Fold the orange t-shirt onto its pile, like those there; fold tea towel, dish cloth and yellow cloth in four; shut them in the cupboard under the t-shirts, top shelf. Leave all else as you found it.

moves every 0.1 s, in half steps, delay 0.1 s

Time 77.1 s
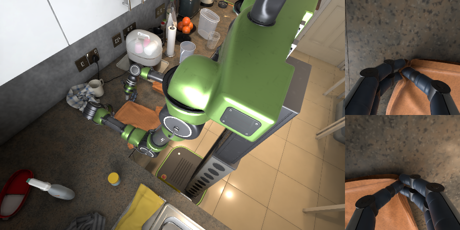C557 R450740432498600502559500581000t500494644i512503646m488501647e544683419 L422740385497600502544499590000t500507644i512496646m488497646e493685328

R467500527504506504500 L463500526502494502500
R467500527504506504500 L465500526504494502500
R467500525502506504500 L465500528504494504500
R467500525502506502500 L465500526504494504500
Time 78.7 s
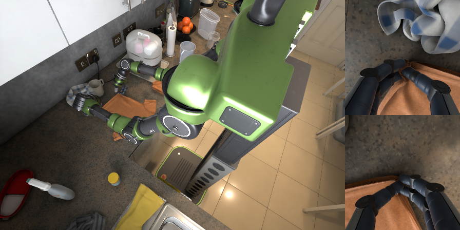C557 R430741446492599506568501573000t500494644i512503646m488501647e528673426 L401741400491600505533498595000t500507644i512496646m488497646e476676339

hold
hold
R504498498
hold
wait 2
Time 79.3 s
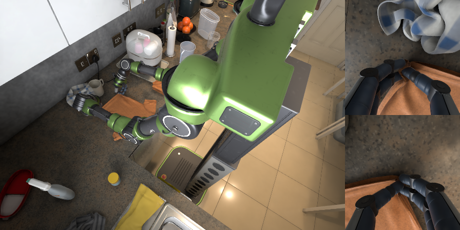C557 R430741446492599506568501573000t500494644i512503646m488501647e528674426 L401741400491599505533498595000t500507644i512496646m488497646e476676339

R502494498
R501488494
R497480490
R496474485
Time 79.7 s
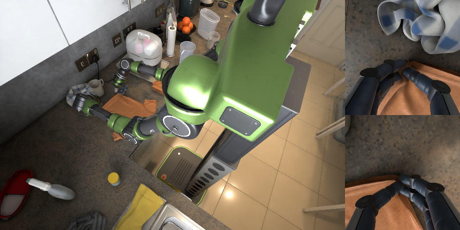C557 R430740445492599506568501573000t500494644i512503646m488501647e528674426 L401741400491600505533498595000t500507644i512496646m488497646e476676339

R494470483500498500500
R494472481
R492478477498496498500
R491486473498494498500
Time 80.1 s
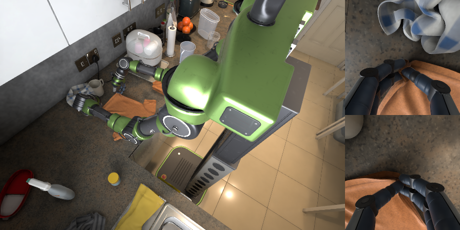C557 R429736443492599506567501574000t500494644i512503646m488501647e528674425 L401741400491599505533498595000t500507644i512496646m488497646e476676339

R487490468498494498500
R487494468498492498500
R487498468498492498500
R489504469
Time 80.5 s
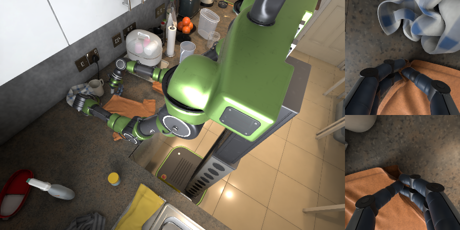C557 R426734437493600505564501577000t500494644i512503646m488501647e525672424 L401741400491599505533498595000t500507644i512496646m488497646e476676339

R491510473498496500500
R492516477498498500500
R494522479
R494526481
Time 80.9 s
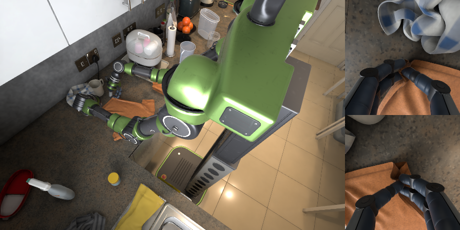C557 R424737432494600504562501578000t500494644i512503646m488501647e523671422 L401741400491599505533498595000t500507644i512496646m488497646e476676339

R496522483
R497514488
R501508494
hold
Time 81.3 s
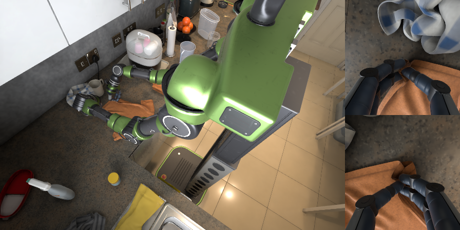C557 R423740430494600504562501578000t500494644i512503646m488501647e521669422 L401741400491599505533498595000t500507644i512496646m488497646e476676339

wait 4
Rt500523486i500483490m500482489
Rt500507494i500498496m500498495
Rt500488500i500515500m500514499
Rt500481502i500520501m500519500
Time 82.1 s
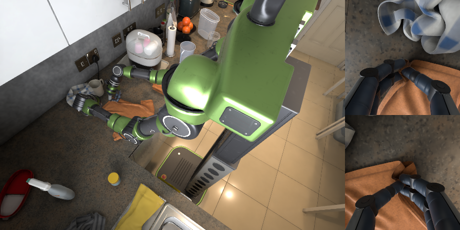C557 R423741430494600504562501578000t500494644i512504646m488502646e521669422 L401741400491599505533498595000t500507644i512496646m488497646e476676339

Rt500479503i500521502m500523501
Rt500488501i500512501m500514501
Rt500496500i500504500m500506500
Rm500501500
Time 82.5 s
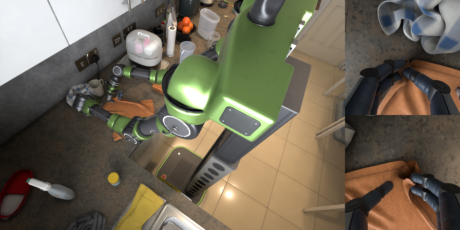C557 R423741430494600504562501578032t500474645i512524647m488523646e521669422 L401741400491599505533498595000t500507644i512496646m488497646e476676339

Rt500501500
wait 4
R504500500
R504502500500500498500
R504504502496500496500
R504504502497500494500
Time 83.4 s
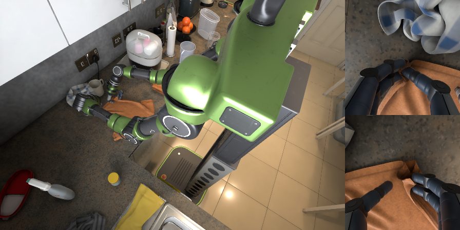C557 R423741430494600504562501578033t500475645i512525646m488524646e521669422 L401741400491599505533498595000t500507644i512496646m488497646e476676339

R504506502
R504506500
hold
Rt500502500i500498500m500499500
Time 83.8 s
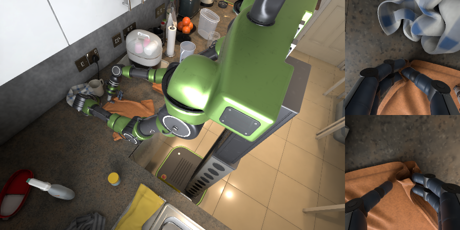C557 R423743430497600502562500578033t500475645i512524646m488524646e519667422 L401741400491600505533498595000t500507644i512496646m488497646e476676339

Rt500506498i500495499m500496499
Rt500510497i500492498m500493499
R502500500t500507498i500494499m500495499
Rt500502500i500498500m500498500
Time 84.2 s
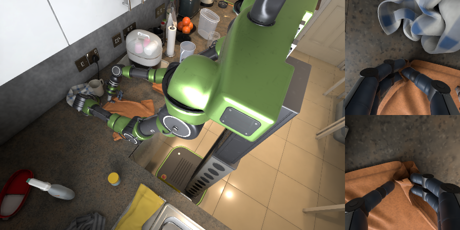C557 R424743430497600502562500578024t500480644i512520646m488521645e518667422 L401741400491599505533498595000t500507644i512496646m488497646e476676339

hold
Rt500498502m500500501
R504494498t500498501i500501501m500501501
R504484498t500498501
R506470501
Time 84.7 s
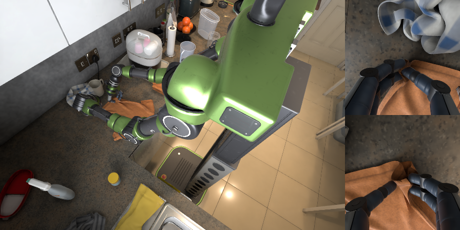C557 R423743430497600502562500578021t500481645i512518646m488519645e518667422 L401741400491599505533498595000t500507644i512496646m488497646e476676339

R516454502
R532446503
R548446505500502502500t500495501i500505501m500505501
R559452509
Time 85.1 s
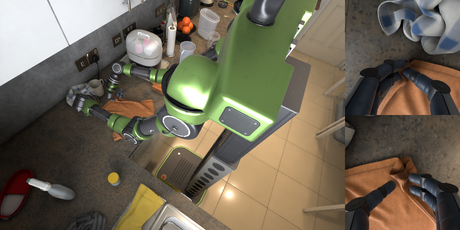C557 R426736430497600502562500578022t500480645i512519646m488519646e522671422 L401741400491600505533498595000t500507644i512496646m488497646e476676339

R552468506i500504500
R532484503
hold
hold
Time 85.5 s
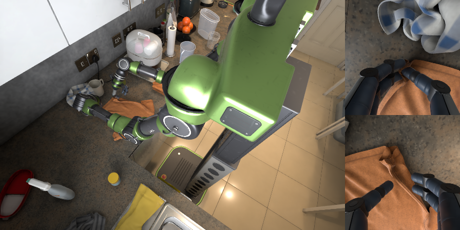C557 R434730431496600502563501578031t500475646i512523647m488524647e531676421 L401741400491599505533498595000t500507644i512496646m488497646e476676339

hold
R510496499 L504494500
R520490500 L506490501
R536486502500502502500 L506484503
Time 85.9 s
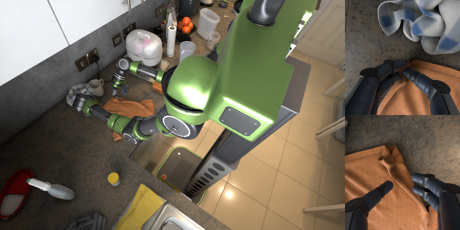C557 R434730432496600502563501578032t500475646i512524647m488524647e531677421 L401741400491600505533498595000t500507644i512496646m488497646e476676339

R546484503 L506480505
R550482501500504500500 L505478507
R550482501 L507478507
R552484502 L509480507
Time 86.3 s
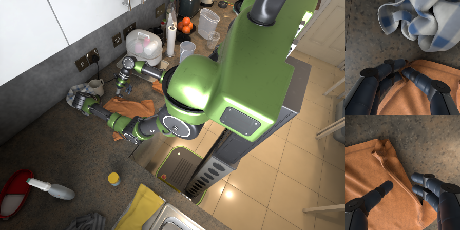C557 R441727432495600502564501577032t500475646i512524647m488524647e538680420 L402738401491599505533498595000t500507644i512496646m488497646e476676339

R552486502500504500500 L509482509500502500500
R554488500 L511488511498504498500
R555492498500506498500 L514492516
R555494498498506496500 L516496516498504496500
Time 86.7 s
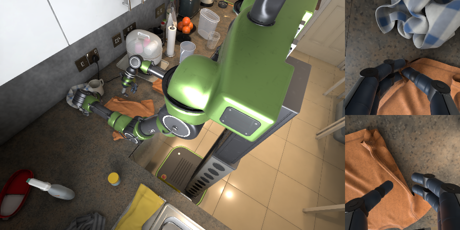C557 R450724432495600502566501575032t500475646i512524647m488524647e546684418 L403735403492600505533498594000t500507644i512496646m488497646e476676340

R553496498498506496500 L516496518498506496500
R555496498498506498500 L514496518498506496500
R555496496498506498500 L514498518498506498500
R555496498498506498500 L516502516498504498500
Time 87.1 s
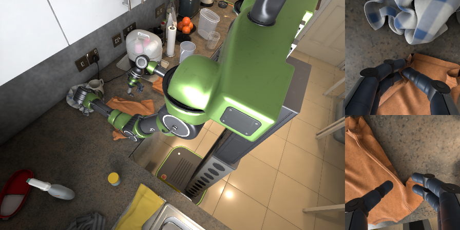C557 R459724432497600502568501573032t500475646i512524647m488524647e553686416 L405735406494600504536498593000t500507644i512496646m488497646e476675342

R555498498498506498500 L515508514
R555502498498506498500 L513512511
R555502496498506498500 L511516509
R553502498 L511518509
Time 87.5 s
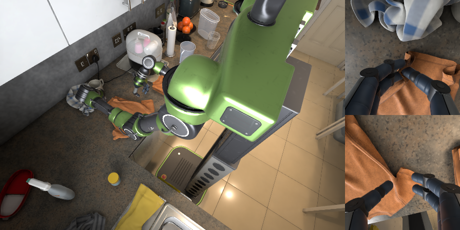C557 R469724432498600501571501570032t500475646i512524647m488524647e561688414 L407736409495600503538499592000t500507644i512496646m488497646e476675343

R553504498500504498500 L511520507
R544504499500504498500 L509516507
R534502498500504498500 L506512505
R518500498 L504506502
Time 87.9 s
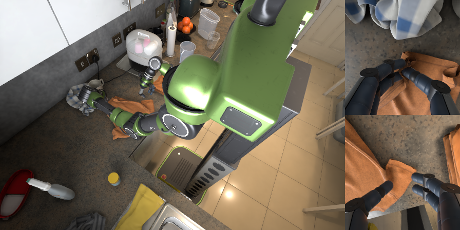C557 R478724431499600500573500568032t500475646i512524647m488524647e569690412 L409740410495600503538499592000t500507644i512496646m488497646e476675344

hold
hold
hold
Lt500475485i500520489m500521488
Lt500485491i500510493m500511493
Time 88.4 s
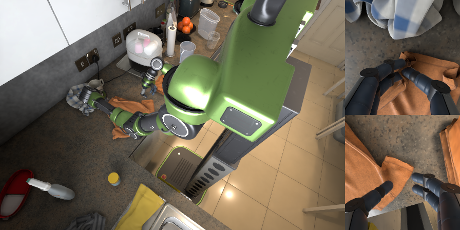C557 R480725431500600500574500568032t500475646i512524647m488524647e571690411 L409741411495600503538499592000t500507644i512496646m488497646e476674344

Lt500503499i500493499m500493499
Lt500515501i500483500m500482500
Lt500518502i500482501m500481500
Lm500485501
Lt500505501i500494501m500494501
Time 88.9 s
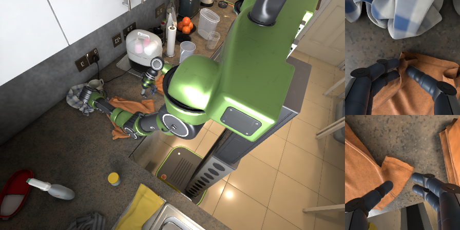C557 R480725431500600500574500568032t500475646i512524647m488524647e571690411 L409741411495600503538499592018t500518645i512483646m488484646e476674344

Li500499500
Li500501500m500501500
Lt500495499i500504499m500504499
Lt500492497i500506498m500506498
Lt500495498i500505499m500504499
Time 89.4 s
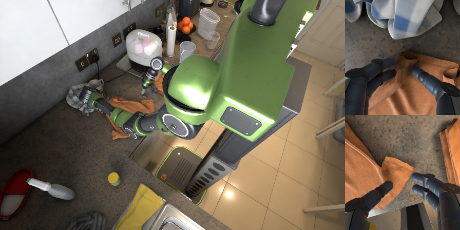C557 R480725431500600500574500568032t500475646i512524647m488524647e571690411 L409741411495600503538499592024t500521645i512479646m488480646e476674344

Lt500499500i500502500
hold
Lt500502501i500499501m500499501
L502500498
L502504498498502500500
L500506496498502498500
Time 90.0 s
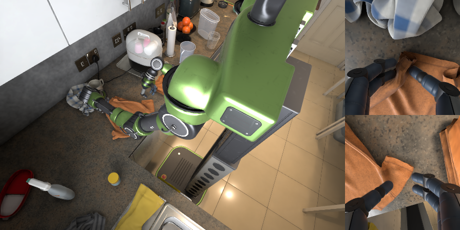C557 R480725431500600500574500568032t500475646i512524647m488524647e571690411 L409741411495600503538499592020t500519644i512482646m488481646e476674344

L500508496498502496500t500501501
L500508496498500498500
L502506498
hold
